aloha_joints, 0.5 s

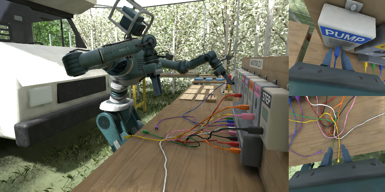R joints 124 97 -107 132 91 -95 36, 327 -382 232, 21 1 -98, -1 -100 -1, 28. L joints 74 33 -64 88 47 -80 47, 643 172 217, 62 -1 -79, -1 -100 0, 28. Torso joints 395. Base. Camera 550 -1180 368, -33 93 -18, 94 34 -2
[1.283, 0.571, -1.111, 1.528, 0.816, -1.395, 0.824, 0.25, 2.160, 1.692, -1.868, 2.299, 1.592, -1.651, 0.630, 0.25, 0.395, 0.000, 0.000, 0.000]

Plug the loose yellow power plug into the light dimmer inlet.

[1.296, 0.619, -1.089, 1.655, 0.842, -1.476, 0.871, 0.25, 2.216, 1.739, -1.931, 2.320, 1.598, -1.645, 0.458, 0.25, 0.394, 0.000, 0.000, 0.000]
